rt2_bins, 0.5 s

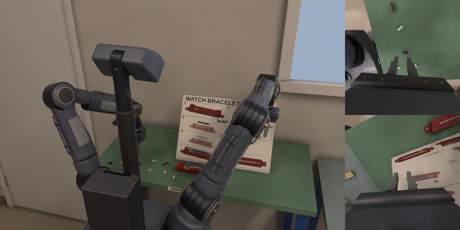R 441 -379 180, 0 0 -100, 26 97 0, 23. L 322 143 71, 1 -1 -100, 99 -15 1, 23. Base. Camera -766 -379 887, 84 27 -47, 29 -96 -3

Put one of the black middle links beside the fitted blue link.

0 128 128 128 128 128 128 202 119 209 120 128 129 116 201 128 128 128
